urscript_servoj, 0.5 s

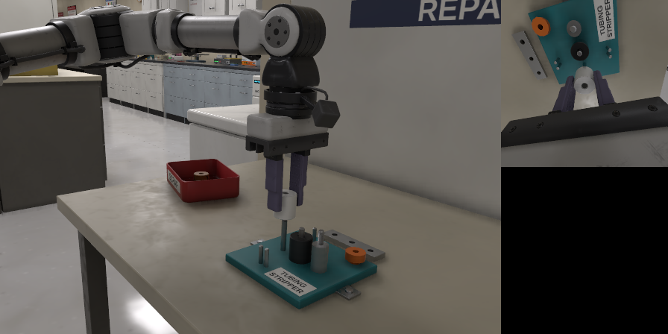R joints -7 101 89 101 79 89 11, 606 -353 91, 0 0 -100, -97 26 0, 30. Torso joints 581. Camera 112 -655 292, 78 57 -26, 60 -80 2
servoj([-0.1231, 1.7647, 1.5471, 1.7600, 1.3806, 1.5573, 0.1915])
rq_move(185)
set_torso([0.581])

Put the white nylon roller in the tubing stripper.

servoj([-0.1199, 1.7147, 1.6109, 1.7746, 1.4425, 1.5029, 0.1820])
rq_move(255)
